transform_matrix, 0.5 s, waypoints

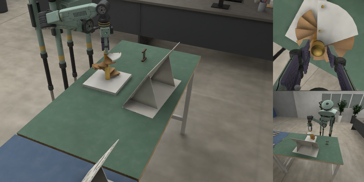R 610 -171 228, 0 0 -100, 77 -64 0, 36. Base. Camera 1628 -1173 947, -50 64 -58, 78 62 1
matrix: 0.640 0.769 0.002 0.610 0.769 -0.640 0.004 -0.171 0.004 -0.001 -1.000 0.228; gripper: 0.036
base: 0.000 0.000 0.000

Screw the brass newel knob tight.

matrix: -0.476 0.880 -0.003 0.610 0.880 0.476 0.004 -0.170 0.005 -0.001 -1.000 0.229
